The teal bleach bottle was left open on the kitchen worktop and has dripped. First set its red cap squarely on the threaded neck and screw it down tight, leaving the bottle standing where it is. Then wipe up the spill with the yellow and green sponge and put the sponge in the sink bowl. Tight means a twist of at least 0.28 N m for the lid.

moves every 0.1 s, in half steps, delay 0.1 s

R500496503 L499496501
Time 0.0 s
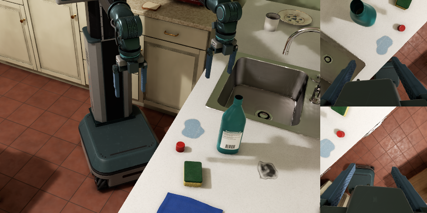C540 R480692495500600500407500463080e470629519 L559692525501600500407500464080e549629549

R496496510 L493496496500494500500
R490496524 L482496487500484500494
R480496548 L463496472500466500500
R471496575 L442496454500444500488
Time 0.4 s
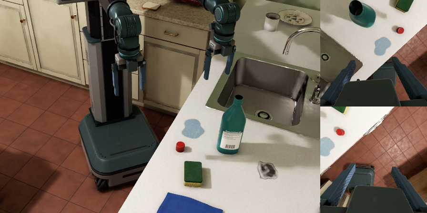C540 R478692498500600500407500463080e469629521 L556692523501600500411500455080e548629548

R464496596 L426496438500430500500
R459496606 L419496431500422500488
R458496610 L419496431500422500500
R459496609 L425496437499426501500
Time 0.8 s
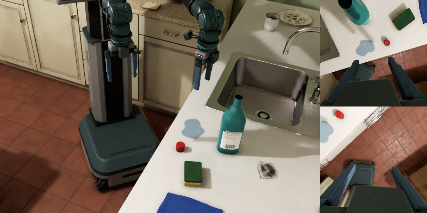C540 R469692522500600500407500463080e459629546 L538692506501600500452501412064e532629531

R458496610 L439496451499440501500
R458496610 L460496469500462500500
R458496610 L480496486500480500500
R461496610 L492496497499492501497
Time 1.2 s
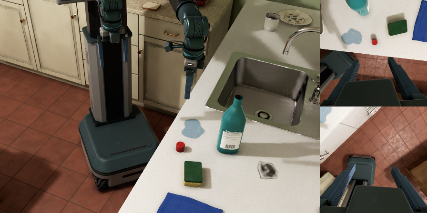C540 R459692546500600500407500463080e450629570 L529692498500600500483500401064e524629523

R462496606 L500496503499498501497
R465496598 L503496503500500500497
R471498575 L501496501500502500497
R480498551
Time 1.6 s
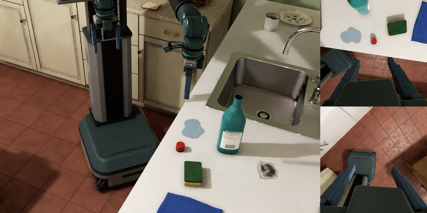C540 R452692565500600500407500463080e443629587 L529692498500600500484500401061e524629523

R490498527
R497498511500502500500
hold
hold
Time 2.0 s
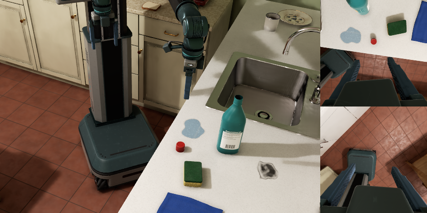C540 R450692570500600500407500464080e441629594 L529692498500600500483500401061e524629523

hold
hold
R499500501 L497498503
R499506501e500510497 L497506503e499510499
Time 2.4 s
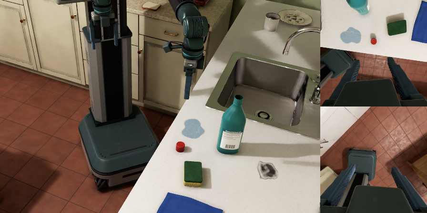C540 R450692570500600500407500464080e441629594 L529692498500600500483500401061e524629523

R500516503e500520497 L500516503e500520500
R500526503e501530499 L501526501e501530499
R500536503e500536497 L501534501e500536500
R500544503e500542497 L500542503e500542500
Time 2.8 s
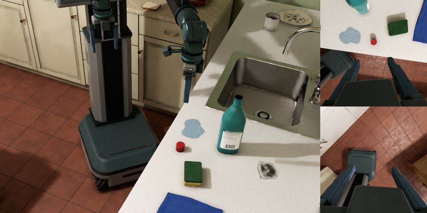C540 R450698570500600500407500464080e441635594 L529698498500600500483500401061e524635523

R500552503e500544497 L500550503e500544500
R500554503e500544497 L500552503e499544499
R499554501e500542497 L499552501e499542499
R499556501e500544497 L499554501e499544499
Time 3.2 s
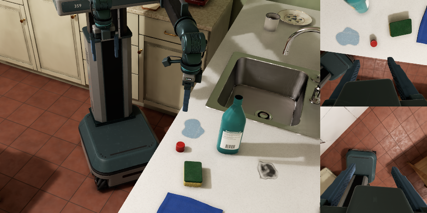C540 R450708570500600500407500464080e441645594 L529708498500600500483500401061e524645523

R500554503e500542497 L500552503e500542500
R500554503e501542499 L500552503e500542500
R501552501e500542497 L500552503e500542500
R501552501e500544497 L499552501e499544499
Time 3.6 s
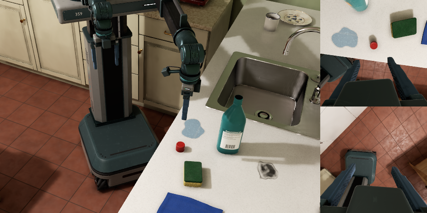C540 R450718570500600500407500464080e441655594 L529718498500600500483500401061e524655523

R500552503e500542497 L499552501e499542499
R499554501e499542499 L500554503e500542500
R499554501e500544497 L500554503e500544500
R500554503e500544497 L500552503e500544500
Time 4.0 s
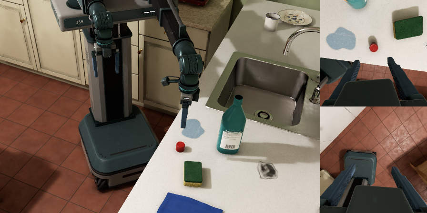C540 R450728570500600500407500464080e441665593 L529728498500600500483500401061e524665523

R500554503e501542499 L500554503e500542500
R500554503e500542497 L500554503e500542500
R500554503e500544497 L500554500e499544499
R500552503e500542497 L500550500e499542499
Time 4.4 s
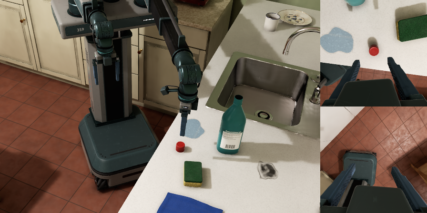C540 R450738570500600500407500464080e441675594 L529738498500600500483500401061e524675523

R499552501e500542497 L500552503e500542500
R499552501e500542497 L500552503e500542500
R501550501e500542497 L500548503e500542500
R501542501e500544497 L499542501e500544500
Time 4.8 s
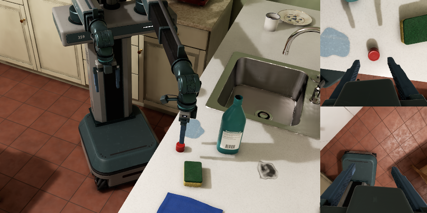C540 R450747570500600500407500464080e441683594 L529747498500600500483500401061e524683523

R500530503e500534497 L499530501e499534499
R499514501e499518499 L499514501e500518500
L500500503
hold
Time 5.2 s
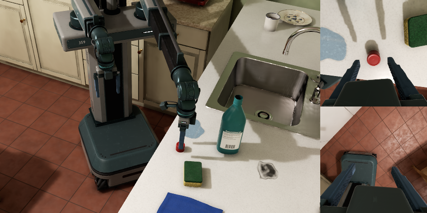C540 R450753570500600500407500464080e441690594 L528753498500600500483500401061e524690523

R500496503
hold
hold
R500500503 L500498503
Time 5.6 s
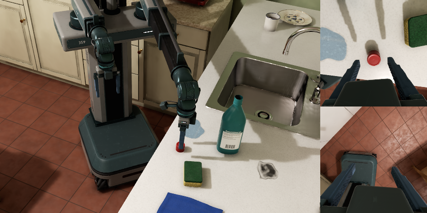C540 R450753570500600500407500464080e441690594 L529753498500600500483500401061e524690523

R500510503e500512497 L500508503e500512500
R499526501e500528497 L500524500e499528499
R500538500e500540497 L500538500e499540499
R500540500e500542497 L499538501e500542500
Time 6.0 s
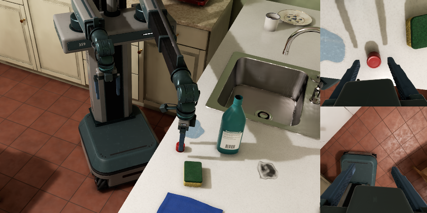C540 R450758570500600500407500464080e441696594 L529759498500600500483500401061e524696523

R500530503e501532499 L500528503e500532500
R500512503e500516500 L500512503e500516500
hold
hold
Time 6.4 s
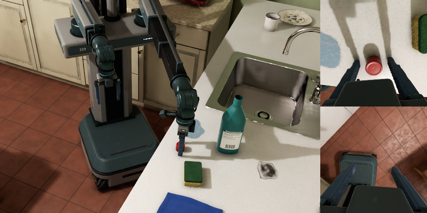C540 R450763570500600500407500464080e441700594 L529763498500600500483500401061e524700523

hold
hold
L496496501500500500491
L493496501499500499460
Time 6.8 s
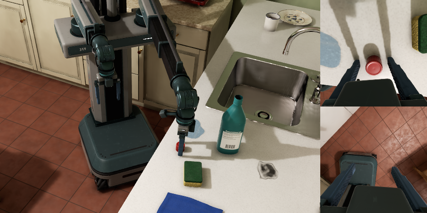C540 R450763570500600500407500464080e441700594 L529763498500600500483500401061e524700523

L494496503499500499460
L497496503500500500460
hold
L500496500500500500460
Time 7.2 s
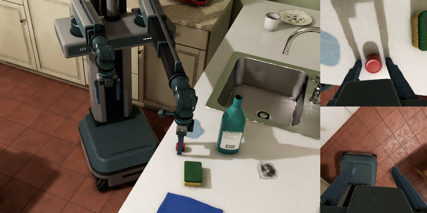C540 R450763570500600500407500464080e441700594 L527763498500600500483500401045e523700524

L500496503500500500462
L500496503
hold
hold
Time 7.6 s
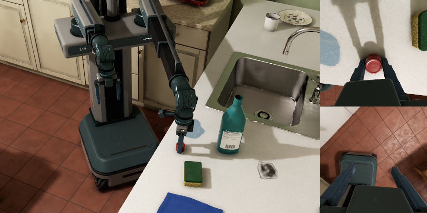C540 R450763570500600500407500464080e441700594 L527763498500600500483500401034e523700523

hold
hold
hold
hold
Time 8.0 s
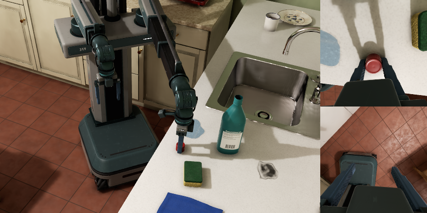C540 R450763570500600500407500464080e441700594 L527763498500600500483500401034e523700523

R500492503 L499492501
R500484503e500488497 L499484501e500488500
R499476501e500478497 L500474503e501478499
R499468501e500470497 L501466501e501470499
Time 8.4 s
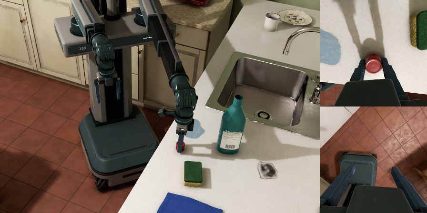C540 R450760570500600500407500464080e441697594 L527760498500600500483500401034e523697523

R500458503e500464497 L501458501e501464499
R500452503e501458499 L500450503e500458500
R500444503e500456497 L500444503e500456500
R500440500e500456497 L499440501e500456500
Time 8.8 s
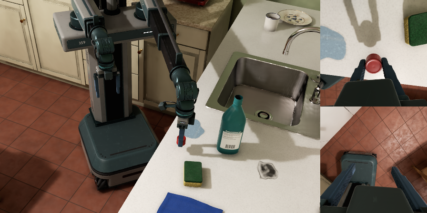C540 R450752570500600500407500464080e441691594 L528752498500600500483500401034e523691523

R500440500e500458497 L499440501e501458499
R500440503e500458497 L499438501e500458500
R500440503e500458500 L500440503e500458500
R500442503e500458497 L500440503e500458500
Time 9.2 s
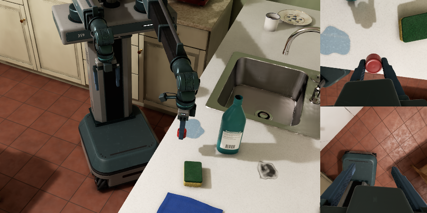C540 R450741570500600500407500464080e441678594 L527741498500600500483500401034e523678523

R500442503e500458497 L501442501e501458499
R500442503e500458497 L500440500e501458499
R499442501e500458497 L499440501e500458500
R499442501e500458497 L500440503e500458500
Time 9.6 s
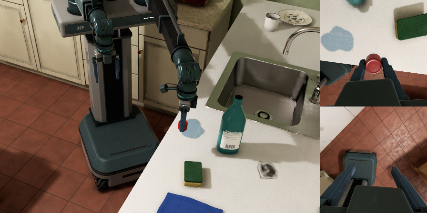C540 R450731570500600500407500464080e441668594 L527731498500600500483500401034e523668523

R500442503e500458497 L500442503e500458500
R501442501e500458497 L500442503e500458500
R501440501e500458497 L500438503e500458500
R500440503e500458497 L499440501e500458500
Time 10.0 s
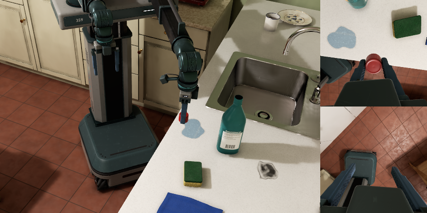C540 R450722570500600500407500464080e441661594 L528722498500600500483500401034e523661523

R500442503e500458497 L499440501e501458499
R499440501e500456497 L500440503e500456500
R499440501e500456497 L500440503e500456500
R500442503e500458497 L500442503e501458499
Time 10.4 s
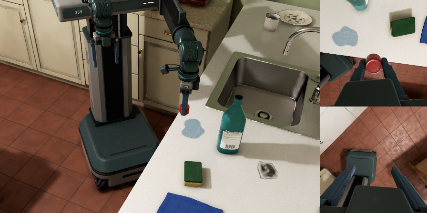C540 R450711570500600500407500464080e441648594 L528711498500600500483500401034e523648523

R500440503e501456499 L500438503e501456499
R500442503e500458497 L500442503e501458499
R500442503e500458497 L499442501e501458499
R500446503e500456497 L499446501e501456499
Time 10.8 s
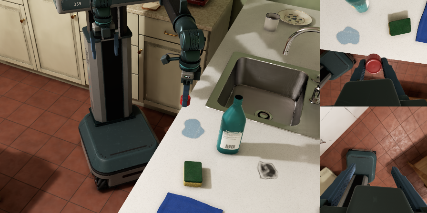C540 R450701570500600500407500464080e441638594 L527701498500600500483500401034e523638523

R500454503e500458497 L500452503e501458499
R499464501e500468497 L500464503e501468499
R499480501e500482497 L501478501e501482499
hold
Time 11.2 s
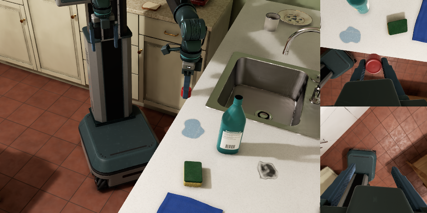C540 R450694570500600500407500464080e441632594 L527694498500600500483500401034e523632523

hold
R500498503
hold
hold
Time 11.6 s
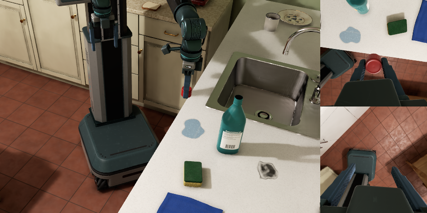C540 R450694570500600500407500464080e441631594 L528694498500600500483500401034e523631523

R513496493500494494500 L509496506500488500500
R530496481500490489500 L521496510500474500500
R554494463497482483500 L542496517500454500500
R575492447496474476500 L559496522500434500500
